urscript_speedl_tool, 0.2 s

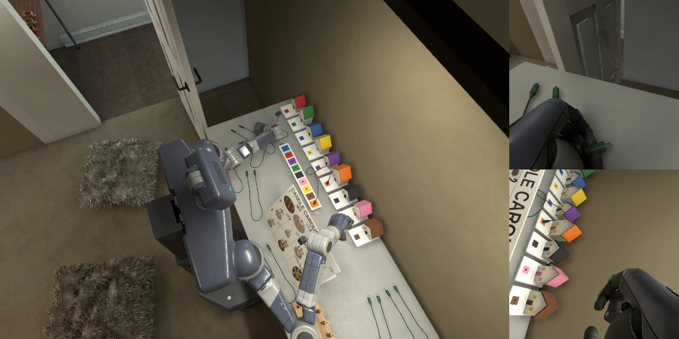R 321 1254 352, 64 76 -10, 14 1 99, 12, tips 17 28 106, 17 66 108, 6 44 74, -10 40 66, -21 39 60. L 3 1611 1078, 16 88 44, 94 0 -35, 0, tips 18 -35 106, 19 -56 107, 6 -44 66, -10 -40 58, -21 -40 53. Base. Camera 1607, -3 89 45, 100 3 0

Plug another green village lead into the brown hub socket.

speedl(in_tool([0.000, 0.000, 0.000, 0.00, 0.00, 0.00]), a=5) # right
rq_move(224) # right
set_thumb([0.000, 0.000, 0.000]) # right
set_index([0.000, 0.000, 0.000]) # right
set_middle([0.000, 0.000, 0.000]) # right
set_ring([0.000, 0.000, 0.000]) # right
set_little([0.000, 0.000, 0.000]) # right
speedl(in_tool([0.007, 0.002, -0.039, 0.00, 0.00, 0.00]), a=5) # left
rq_move(255) # left
set_thumb([0.005, -0.010, -0.005]) # left
set_index([0.005, 0.011, -0.003]) # left
set_middle([0.000, -0.005, -0.004]) # left
set_ring([0.000, 0.000, 0.000]) # left
set_little([0.000, 0.000, 0.000]) # left
set_base([0.000, 0.000, 0.00])
